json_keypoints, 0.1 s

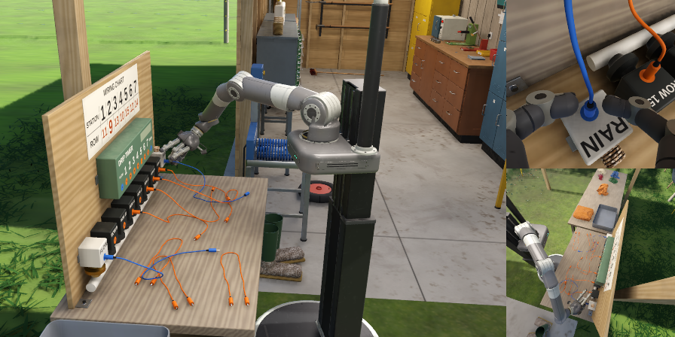R 617 -505 122, 67 33 -66, 17 80 57, 24, tips 0 -25 158, 30 124 157, 0 23 160, -30 124 158. Base. Camera 590 1739 1005, -15 -91 -38, -99 15 3
{"arm": {"points": [536.5, -545.0, 201.5, 613.2, -523.1, 109.2, 620.9, -487.7, 134.6], "thumb": [0.0, -25.0, 157.8], "index": [30.3, 124.1, 157.1], "middle": [0.0, 22.5, 160.2], "ring": [-30.3, 123.7, 157.8]}, "base": [0.0, 0.0, 0.000]}

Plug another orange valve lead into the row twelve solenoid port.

{"arm": {"points": [530.5, -549.7, 211.2, 607.3, -526.8, 119.4, 614.6, -493.1, 143.6], "thumb": [0.0, -24.2, 157.5], "index": [30.3, 124.8, 156.5], "middle": [0.0, 21.7, 160.3], "ring": [-30.3, 124.5, 157.1]}}
